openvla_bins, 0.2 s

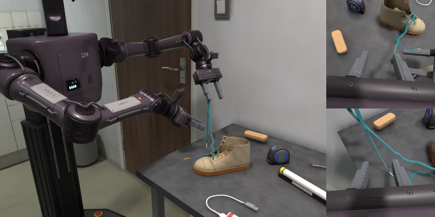R 148 67 1100, 84 42 34, 21 33 -92, 42. L 211 -48 1110, 27 92 -29, -92 16 -35, 46. Base. Camera 547, -3 -94 -35

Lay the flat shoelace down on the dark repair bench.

130 127 134 128 127 127 97 127 127 127 128 128 128 106 128 128 128
